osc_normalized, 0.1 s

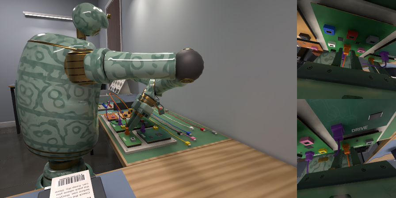R 273 -149 856, -61 0 -79, 0 -100 0, 25. L 338 -18 858, -61 1 -79, -1 -100 0, 25. Base. Camera 48 -824 1121, 41 89 -20, 91 -42 1

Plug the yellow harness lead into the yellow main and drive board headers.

[0.054, -0.009, 0.088, -0.003, -0.007, -0.007, 0.55, 0.045, 0.010, 0.085, -0.003, -0.006, 0.007, 0.55, 0.000, 0.000, 0.000]
